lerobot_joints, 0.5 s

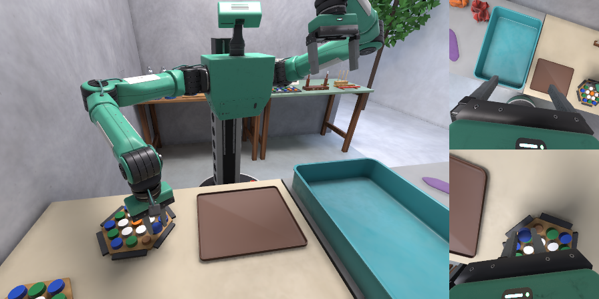R joints 95 58 -107 81 -85 78 1, 642 -456 840, -1 1 -100, 36 -93 -1, 30. L joints 117 22 -80 86 93 -102 63, 620 58 1230, 39 1 -92, -4 -100 -3, 110. Torso joints 554. Base. Camera 1081 -391 1313, -83 26 -50, 30 95 -1
{"right_j1.pos": 95.0, "right_j2.pos": 57.7, "right_j3.pos": -107.0, "right_j4.pos": 81.4, "right_j5.pos": -84.9, "right_j6.pos": 78.2, "right_j7.pos": 1.5, "right_grip.pos": 27, "left_j1.pos": 117.1, "left_j2.pos": 21.5, "left_j3.pos": -80.4, "left_j4.pos": 86.1, "left_j5.pos": 93.0, "left_j6.pos": -101.8, "left_j7.pos": 62.6, "left_grip.pos": 100, "t1.pos": 554.3, "forward.pos": 0.0, "left.pos": 0.0, "turn_left.pos": 0.0}

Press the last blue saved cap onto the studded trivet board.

{"right_j1.pos": 94.8, "right_j2.pos": 58.4, "right_j3.pos": -108.9, "right_j4.pos": 77.2, "right_j5.pos": -83.9, "right_j6.pos": 76.3, "right_j7.pos": -3.7, "right_grip.pos": 0, "left_j1.pos": 117.2, "left_j2.pos": 21.5, "left_j3.pos": -80.4, "left_j4.pos": 86.0, "left_j5.pos": 93.0, "left_j6.pos": -101.9, "left_j7.pos": 62.6, "left_grip.pos": 100, "t1.pos": 553.8, "forward.pos": -0.1, "left.pos": -0.1, "turn_left.pos": 0.0}
